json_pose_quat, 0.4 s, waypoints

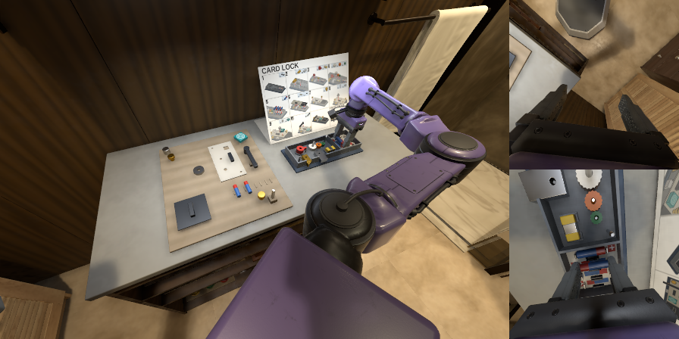R 173 -762 40, 1 0 -100, 86 -52 1, 49. L 408 192 228, 0 0 -100, 0 100 0, 94. Base. Head -53 49. Camera 96 -60 550, 39 -52 -76, -80 -60 0
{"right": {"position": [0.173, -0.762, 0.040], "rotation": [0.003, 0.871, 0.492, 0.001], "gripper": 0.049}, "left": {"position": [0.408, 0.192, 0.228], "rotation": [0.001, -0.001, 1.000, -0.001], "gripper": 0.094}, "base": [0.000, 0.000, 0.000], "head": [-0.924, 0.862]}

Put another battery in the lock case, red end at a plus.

{"right": {"position": [0.173, -0.762, 0.035], "rotation": [-0.001, 0.871, 0.492, -0.003], "gripper": 0.064}, "left": {"position": [0.408, 0.190, 0.228], "rotation": [0.001, -0.001, 1.000, 0.000]}}
